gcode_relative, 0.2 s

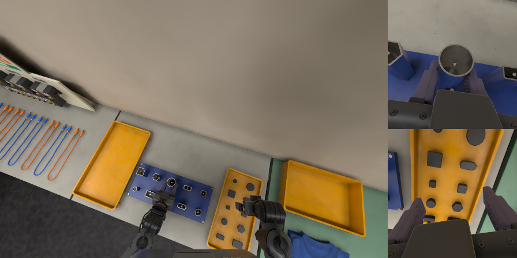R 139 -249 172, 0 0 -100, 0 -100 0, 94. L 230 120 83, 75 -25 -62, -31 -95 0, 43. Base. Head 0 69. Camera 216 0 940, 36 0 -93, 0 -100 0

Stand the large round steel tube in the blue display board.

T2 G91 G1 X-0.2 Y-0.3 Z-7.5 A0.0 B0.0 C0.0 S32.7
